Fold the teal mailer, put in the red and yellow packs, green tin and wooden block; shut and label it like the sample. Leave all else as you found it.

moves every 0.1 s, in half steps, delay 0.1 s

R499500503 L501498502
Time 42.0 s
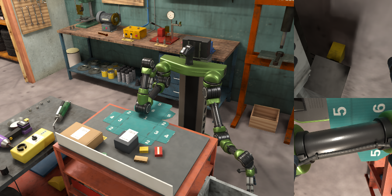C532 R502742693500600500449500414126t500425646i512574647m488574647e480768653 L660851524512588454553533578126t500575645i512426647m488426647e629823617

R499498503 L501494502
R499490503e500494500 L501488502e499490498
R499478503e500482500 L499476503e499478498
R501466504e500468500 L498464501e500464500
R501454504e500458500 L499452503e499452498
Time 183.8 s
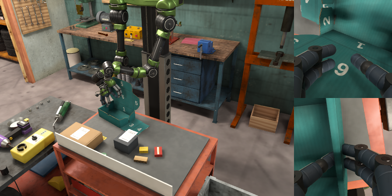C532 R406769666498599489426506567003t500485644i512505644m488505645e434714760 L434739652543589482428545553021t500520645i512482647m488482647e497707688

L531498530506502498500
L544500545508502499500
L547500550508502504500
L548500552506500506500
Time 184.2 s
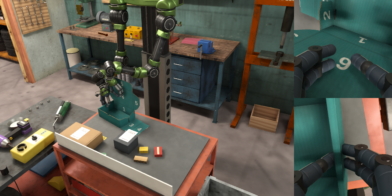C532 R406769666498599489426506567003t500485644i512505644m488505645e434714760 L437739656543589484428544554021t500520645i512482647m488482647e500709690

L550500551507500508500
L549508549507500510500m500499500
L549520547509500510500
L549528547509500510500
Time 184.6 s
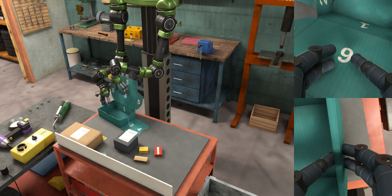C532 R406769666498599489426506567003t500485644i512505644m488505645e434714760 L445740664539591487427539556021t500520645i512482647m488482647e510712694

L547534548510498512500
L544542545510498512500m500498500
L540552540511498513500
L536560535511500513500
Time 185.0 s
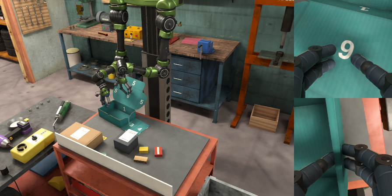C532 R406769666498599489426506567003t500485644i512505644m488505645e434714760 L452744671533594492425532558021t500520645i512482647m488482646e521714700

L531556530510500512500
L509522510505500503500
L487480485498500494500
L466446465492500488500m500501500
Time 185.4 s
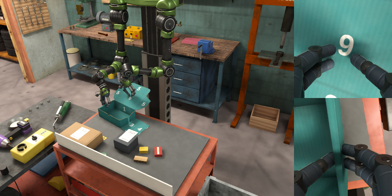C532 R406769666498599489426506567003t500485644i512505644m488505645e434714760 L456752676527596497423524559021t500519645i512482647m488481646e530714704

L458432453488500487500t500501501
L455438430485498492500t500502501
L456450407483494499500
L457458386482492504500t500501500
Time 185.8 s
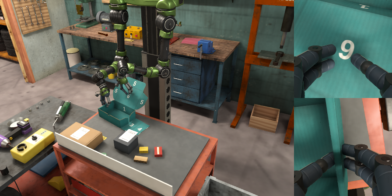C532 R406769666498599489426506567003t500485644i512505644m488505645e434714760 L451743670533594492424531557022t500520646i512482647m488481646e520713699

L460466382482492504500t500499499
L472474412486496502500
L484486450t500499500
hold
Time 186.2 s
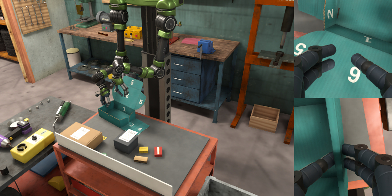C532 R406769666498599489426506567003t500485644i512505644m488505645e434714760 L444737652532594485422535551022t500520645i512482647m488481646e509711692

hold
hold
hold
L534502475510480505500t500502500i500497500m500498500
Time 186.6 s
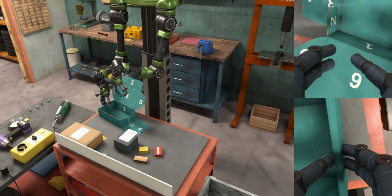C532 R406769666498599489426506567003t500485644i512505644m488505645e434714760 L444737650532593483422536551021t500520646i512482647m488481646e508711691

L568506449522460510500t500504500i500495500m500496500
R501512502 L598516425533442511500t500505500i500495500m500495500
R502508499 L609528415538438509500
R502506499 L613544414542438506500t500504500i500496500m500496500
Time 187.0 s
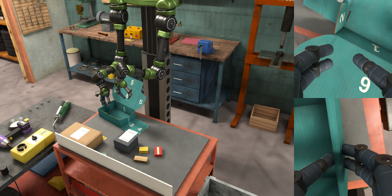C532 R406769666498599489426506567003t500485644i512505644m488505645e434714760 L454738643529596500411527537029t500524646i512477647m488478646e512712690

R502502499500498500500 L615558413543440503500t500503500i500496500m500496500
R502502499498492501500 L614570415543440503500t500504500i500495500m500495500
R500502500498486501500 L612578416541440504500t500503500
R500502500498482501500 L611586420541440504500t500505500i500496500m500495500
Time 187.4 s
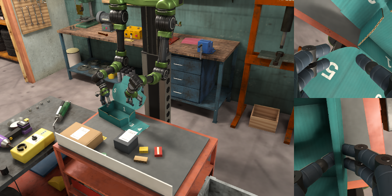C532 R406768666498599489425506566003t500485644i512505645m488505645e434714760 L471747629521592532402519510038t500528646i512473647m488473646e517711684

R500502500500480500500 L607590422539438504500i500497500
L603592427540438506500t500505500i500495500m500495500
L596592432538438507500
R501502502500496500500 L589590438537438505500t500504500i500495500m500495500
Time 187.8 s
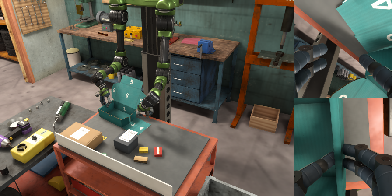C532 R406768665499599489419505559003t500485644i512506645m488505645e433713758 L488761617503582557403517481047t500533646i512469647m488468646e521709675

L580582447535442506500m500497500
L554558466526458502500
L531532484513476502500
hold
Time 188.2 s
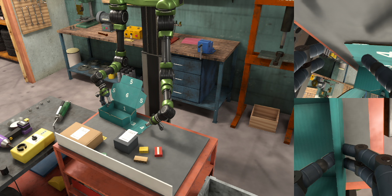C532 R406768665499599489419505558003t500485644i512506645m488505645e433713758 L499773609482569570412520457053t500536646i512465647m488465646e526704661

hold
hold
L499498504
R501506502 L498500501i500501500
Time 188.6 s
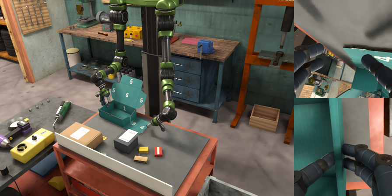C532 R406768665499599489419505558003t500485644i512505645m488505645e433713758 L500774609480569570413521455054t500536646i512465647m488465646e527703659

R502512499 L494504495500502500500
R500516500497500497500 L493508490500504500500
R497516503493500492500 L489512487
R492516507489500487500 L489512485499504498500t500499500m500501500
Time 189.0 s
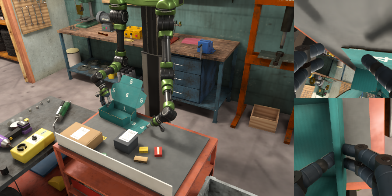C532 R406769665499599488419506558003t500485644i512505645m488505645e433713758 L499775608481569570413521456053t500536646i512466647m488465646e527702658

R490516507488500483500 L489512485499504498500
R487516511488498481500m500480489 L489512485500504500500t500498499i500502500
R487516511488500481500 L489512485500504500500t500499500i500501500m500501500
R487516511488500483500 L485510492
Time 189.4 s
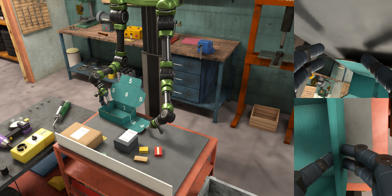C532 R405769666508598482419517557003t500484644i512505644m488504645e433713758 L497777605483569570412521458051t500534645i512466647m488466646e526699652

L477506505
L468504519
L462502527
R502514499504500505500 L468502525
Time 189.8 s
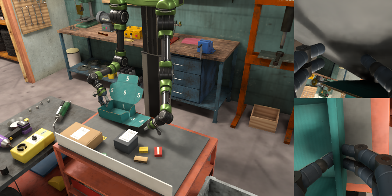C532 R404769666514596477421525556003t500484644i512505644m488504645e432713759 L494778606484569571411521459051t500534646i512466647m488466646e525698650

R507516496511500513500 L478502517
R514516491517500522500
R517518488521500525500 Lt500501500
R516520491518500524500
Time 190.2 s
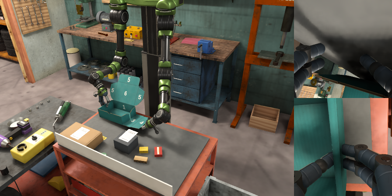C532 R405769666507598482419516557003t500484644i512505644m488504645e432713758 L491779608483569570411521459050t500533646i512466647m488466646e523700654

R511520494 L498500501500502500500
Lt500502500
hold
hold
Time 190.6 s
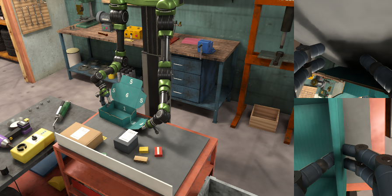C532 R406769665499599488418506558003t500485643i512505644m488505645e433713757 L491779608484569570411521459050t500533645i512466647m488466646e523700654

Lt500502500
L498498501500498500500
L493482504504494499500t500502500
L488464510508486498500
L485448513512482498500
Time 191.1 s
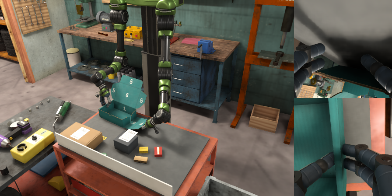C532 R406769665499599488418506558003t500485643i512505644m488505645e433713757 L490777609483568571412521458052t500535645i512466647m488466646e523700654

L483440514512478498500
L483438514512478498500
L479438513510480499500
L471442520503494503500
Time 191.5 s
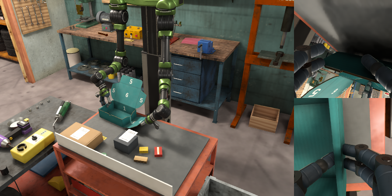C532 R406769665499599488419506558003t500485643i512505644m488505645e433713757 L487768611475564572418525449052t500536645i512466647m488466646e524704661

L462444525492512509500t500499500
L453446530483526514500
L450446533478532516500
L448448533476534516500t500499500
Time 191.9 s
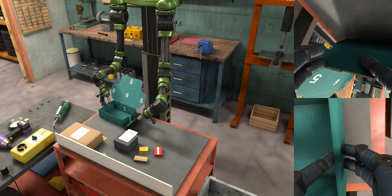C532 R406769664499599488418506558003t500485643i512505644m488505645e433713757 L482759614476566571414520453051t500535645i512466647m488466646e523707667

L448450533476534516500
L446462534475536512500
L443476537473536509500
L441488538470536505500
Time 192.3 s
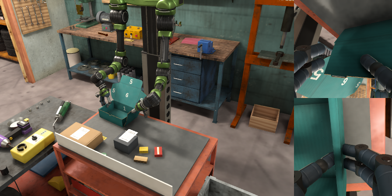C532 R406769664499599488418506558003t500485643i512505644m488505645e433713757 L474752619484574565405507468051t500534645i512466647m488466646e521708672

L439494538470536503500
L439496540468536504500
L441498538468538504500
L447508532463542514500
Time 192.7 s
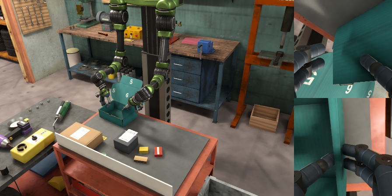C532 R406769664499599488418506558003t500485643i512505644m488505645e433713757 L464751625494585553401501487050t500534645i512466647m488466646e518710677

L455522525455548525500
L461532521452554534500t500502501
L464538520450556539500t500504501
L471542514455556542500
